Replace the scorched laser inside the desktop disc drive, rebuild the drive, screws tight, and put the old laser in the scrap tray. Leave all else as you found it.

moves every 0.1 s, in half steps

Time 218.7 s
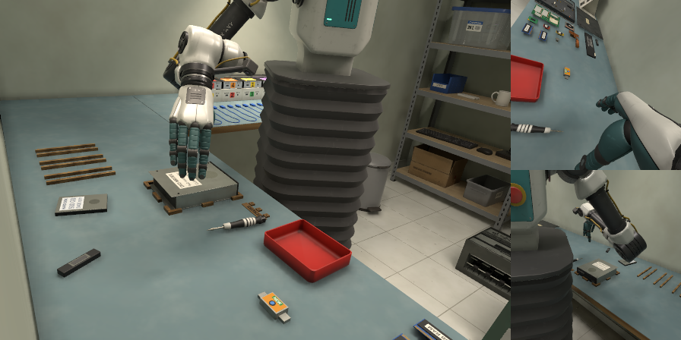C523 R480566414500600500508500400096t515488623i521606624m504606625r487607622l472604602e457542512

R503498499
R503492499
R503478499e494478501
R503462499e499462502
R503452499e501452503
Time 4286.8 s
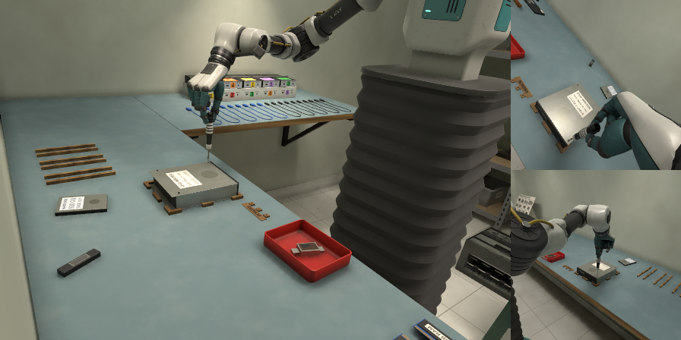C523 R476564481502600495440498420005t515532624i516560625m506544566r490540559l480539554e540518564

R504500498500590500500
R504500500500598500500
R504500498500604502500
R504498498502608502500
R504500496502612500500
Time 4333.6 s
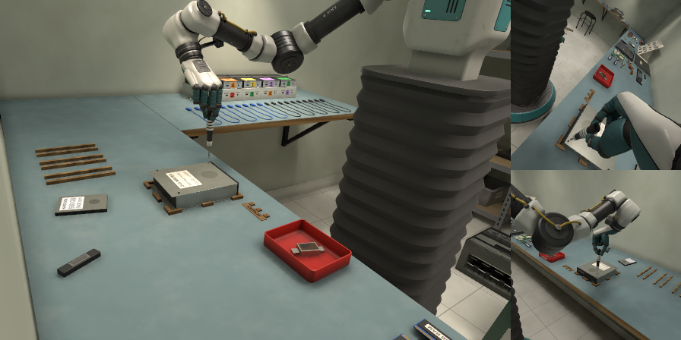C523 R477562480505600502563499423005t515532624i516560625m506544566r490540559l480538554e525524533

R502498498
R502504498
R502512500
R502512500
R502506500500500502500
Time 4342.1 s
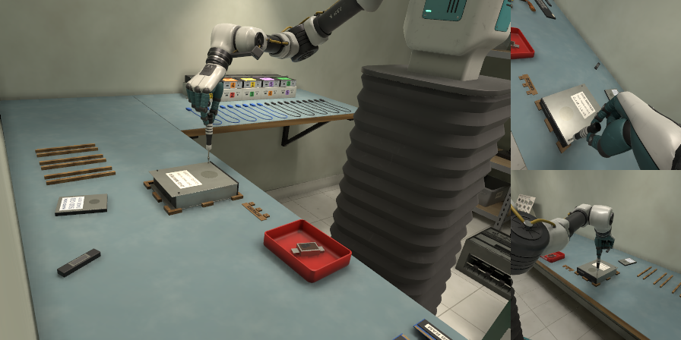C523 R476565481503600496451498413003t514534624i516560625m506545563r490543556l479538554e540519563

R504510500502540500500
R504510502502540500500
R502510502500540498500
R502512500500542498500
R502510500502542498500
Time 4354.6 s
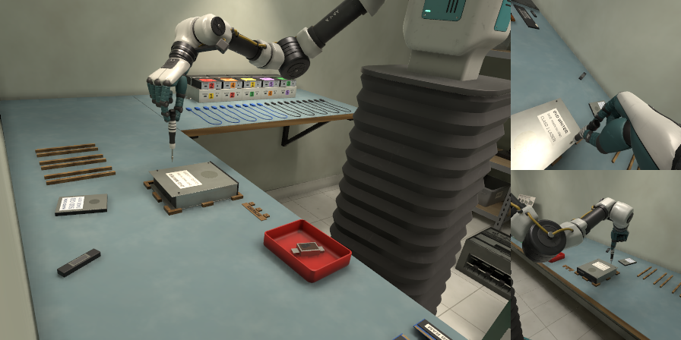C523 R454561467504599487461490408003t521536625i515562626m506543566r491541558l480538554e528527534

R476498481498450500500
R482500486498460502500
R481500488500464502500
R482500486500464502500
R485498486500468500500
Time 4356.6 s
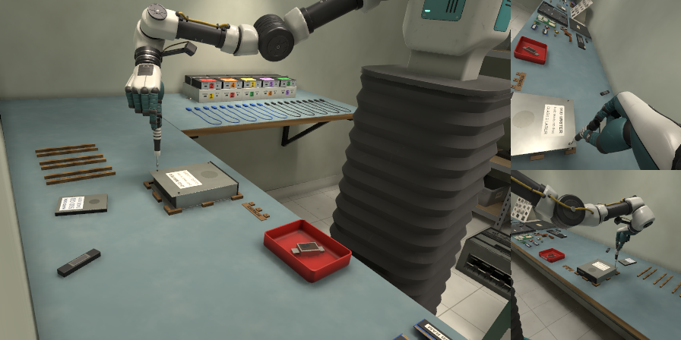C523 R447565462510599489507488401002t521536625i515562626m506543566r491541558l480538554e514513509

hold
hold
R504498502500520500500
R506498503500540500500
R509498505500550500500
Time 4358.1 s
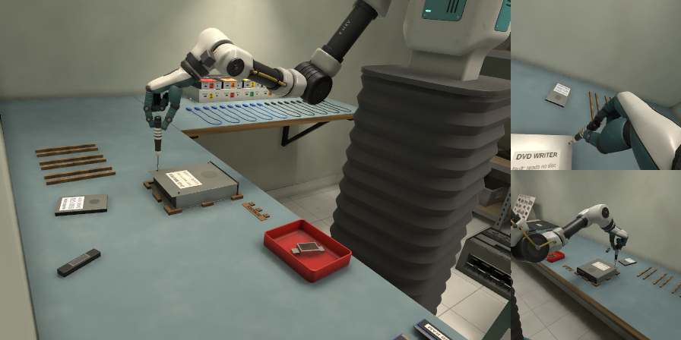C523 R449565463489599489401488492002t522536625i515562625m506543566r491541558l480538554e545541510

R507500491502608500500
R505500491502610500500
R505500489502610500500
R505500491502600500500
R503498492502582500500
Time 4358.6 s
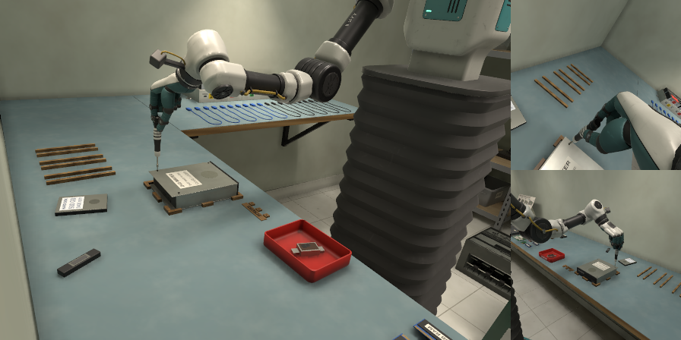C523 R450565461485599502436489576002t522536625i515562625m506543566r491541558l480538554e541532483

R503498494502570500500
R503500494500564500500
R504496496500544498500
R504490500500520498500
R504488502500486500500
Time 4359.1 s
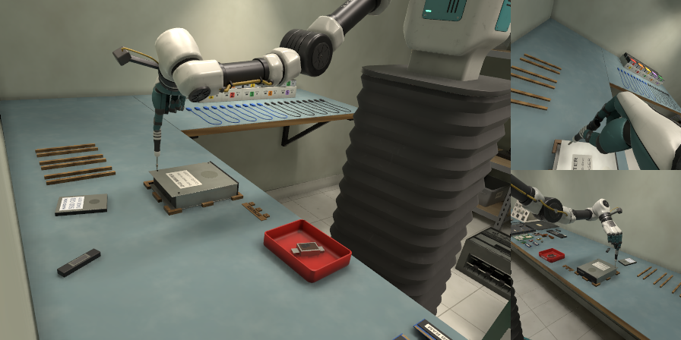C523 R450565460488599509475489596002t522536625i515562625m506543566r491541558l480538554e532517472

R504488504500458500500
R505490507502442500500
R505490507500436502500
R503492506500422500500
R501494506500406500500
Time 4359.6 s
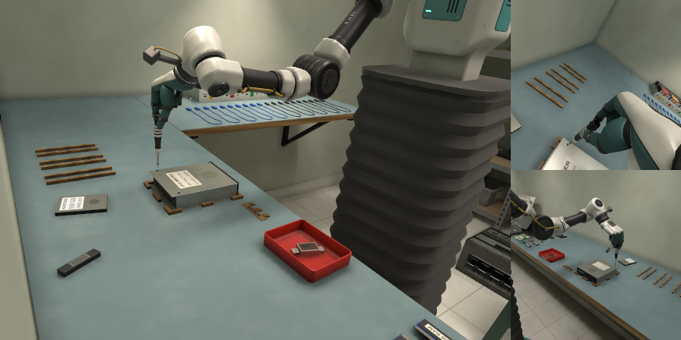C523 R450563461485599501431489571002t522536625i515562625m506543566r491541558l480538554e542533484

R499494508500394502500
R499494508500388502500
R497494506500392502500
R496494504500400500500
R496494502500408500500
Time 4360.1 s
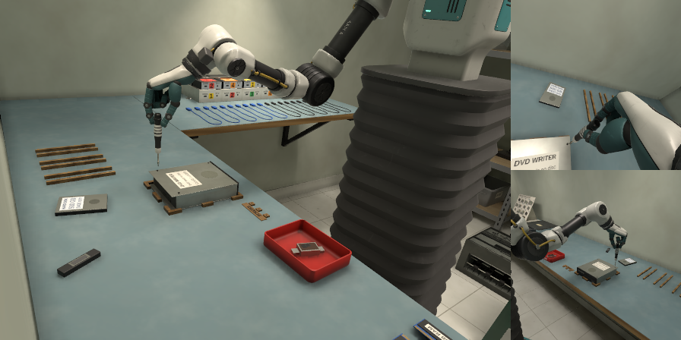C523 R449563463490599490402488485002t522536625i515562625m506543566r491541558l480538554e544541512

R496494500498410500500
R496494500498412498500
R494496501500412498500
R492494499498412498500
R494494497498414498500
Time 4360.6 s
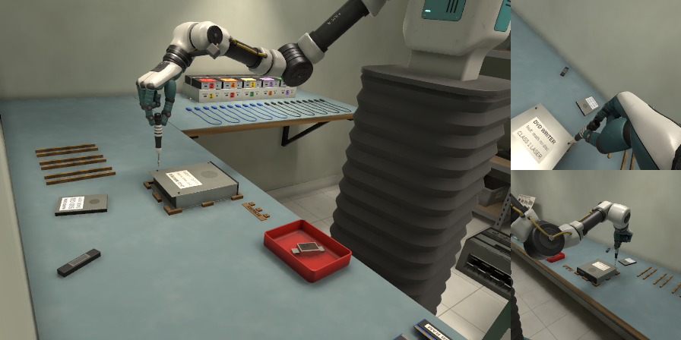C523 R448563463501599486443489418002t522536625i515562625m506543566r491541558l480538554e530530526

R496492498498422500500
R496492496498434500500
R498494498500442500500
R500494498500446500500
R502494496500462500500
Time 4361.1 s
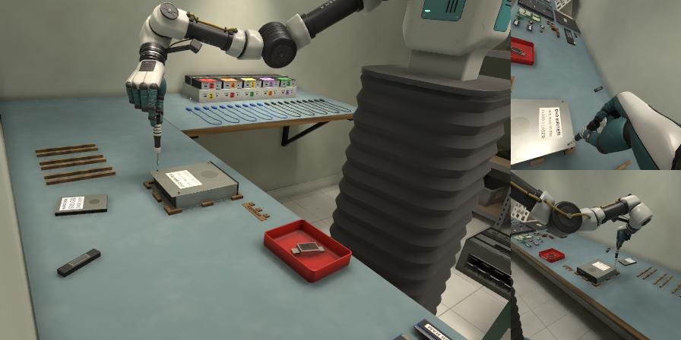C523 R447562462509599488499488401002t522536625i515562625m506543566r491541558l480538554e516516513

R504492498500482500500
R506496501
hold
hold
hold
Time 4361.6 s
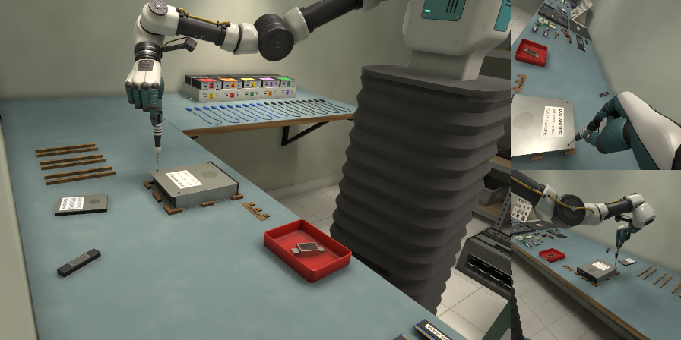C523 R447562462510599489507488401002t522536625i515562625m506543566r491541558l480538554e514513510

R500496496
hold
hold
hold
hold
hold
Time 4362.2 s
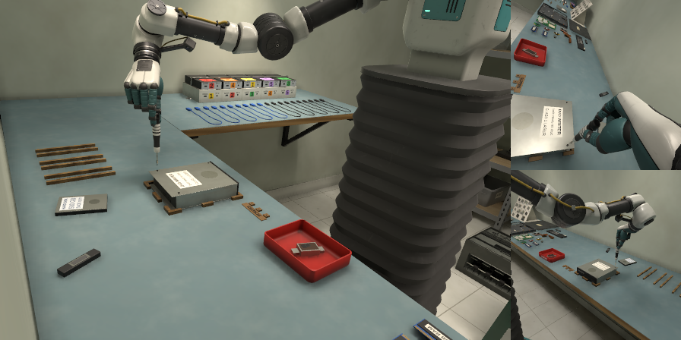C523 R446562461510599489507488401002t522536625i515562625m506543566r491541558l480538554e514512509

R506494503
hold
hold
hold
R504504498
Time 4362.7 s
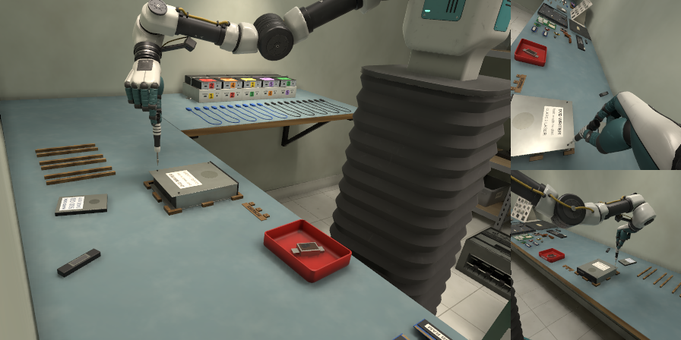C523 R446562462510599489507488401002t522536625i515562625m506543566r491541558l480538554e514512509

R504512498498500502500
R504512498
R504506500
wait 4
R504498498
hold
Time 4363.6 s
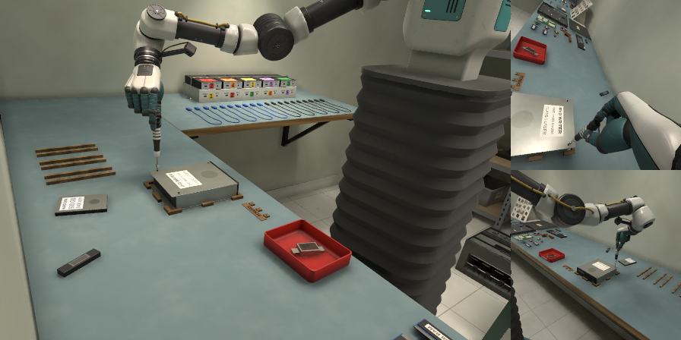C523 R446565461510599488507487401002t522536625i515562625m506543566r491541558l480538554e514512508

hold
hold
R506494501
R506492501
R504492502
hold
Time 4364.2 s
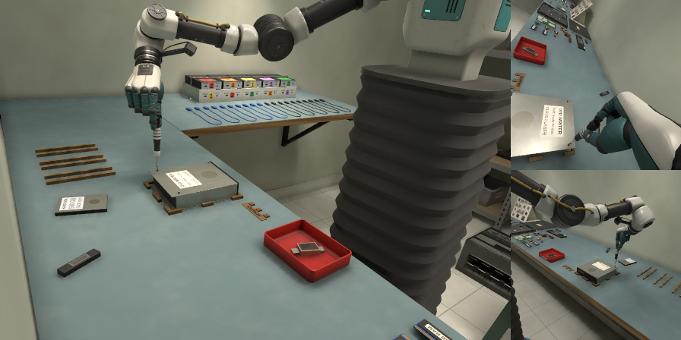C523 R446564461510599488507487401002t522536625i515562625m506543566r491541558l480538554e514513509

R504498502
R506502501
hold
hold
hold
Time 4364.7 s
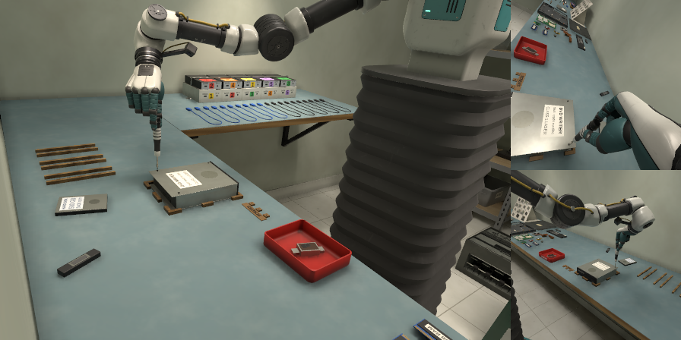C523 R447565462510599488507487401002t522536625i515562625m506543566r491541558l480538554e514513509

R504500502500520500500
R504500502502540500500
R507500505500550500500
R510500503500552500500
R510500503500562500500
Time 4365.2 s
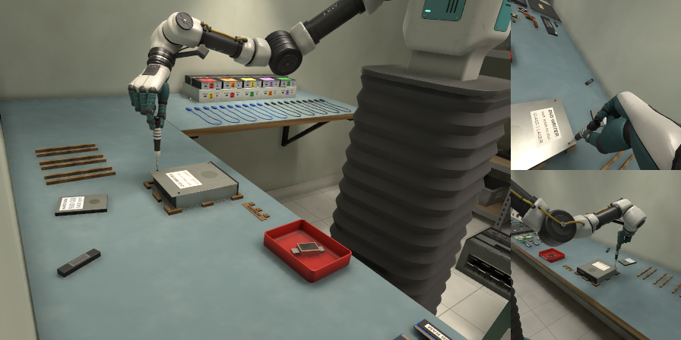C523 R447565462505599486470488405002t522536625i515562625m506543566r491541558l480538554e522523521

R510500501500576500500
R510500501500586500500
R512500497498588500500
R510500497498588502500
R508500497500590502500
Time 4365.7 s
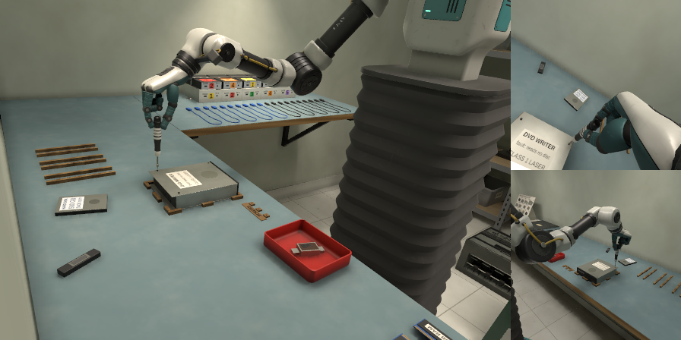C523 R448565463493599485413487453002t522536625i515562625m506543566r491541558l480538554e538537524

R508500497502592500500
R509500495502592500500
R509500493500598500500
R509500491500610500500
R507500491502612500500
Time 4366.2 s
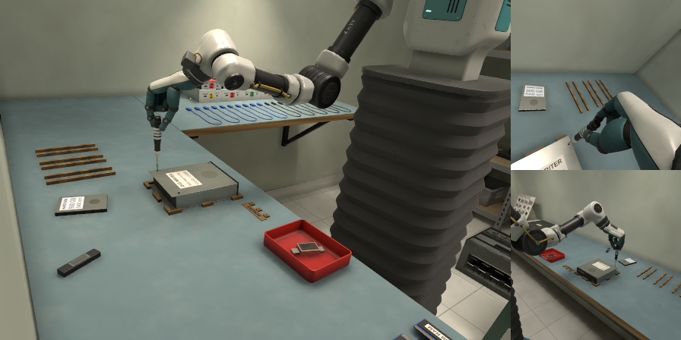C523 R450565462485599495409488539002t522536625i515562625m506543566r491541558l480538554e547541498

R505500489502608500500
R503500490502596500500
R503500492502580500500
R502500496502568498500
R504500496500564498500
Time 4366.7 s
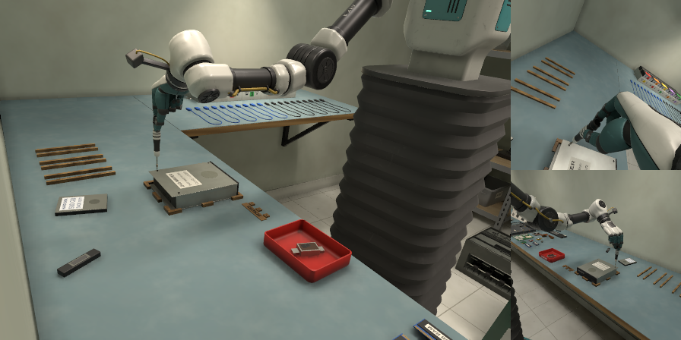C523 R449565461487599507460488591002t522536625i515562625m506543566r491541558l480538554e537525477

R504498496500548500500
R504492498500524500500
R504490500500494500500
R504490502500466500500
R506490505500446500500
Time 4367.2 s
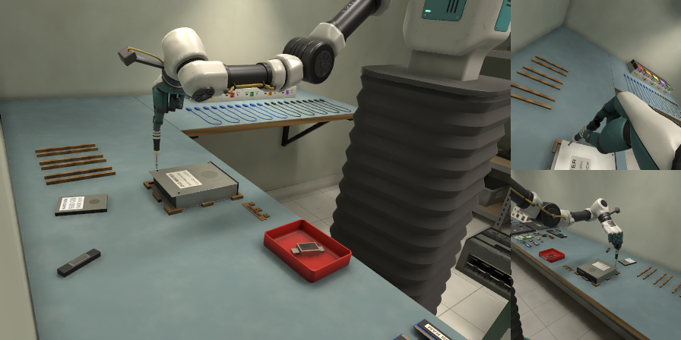C523 R450564460487599507460488591002t522536625i515562625m506543566r491541558l480538554e534521474

R505490507500440500500
R505492507500430500500
R501494506500412502500
R499496508500398502500
R499494508500392502500
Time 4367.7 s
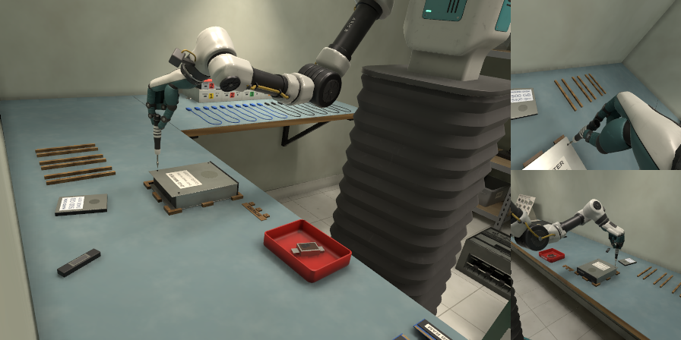C523 R449563462486599496408488538002t522536625i515562625m506543566r491541558l480538554e545538492

R497494506500392502500
R498494504500398502500
R496494502500406500500
R496494502500410500500
R494494499498410500500
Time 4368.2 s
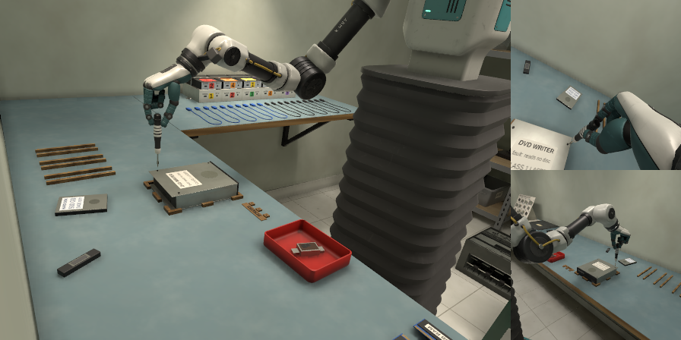C523 R448563463493599487413487452002t522536625i515562625m506543566r491541558l480538554e540539520

R496494500498412498500
R494494499498412498500
R494494499500412498500
R494494497498418498500
R496492498498430500500
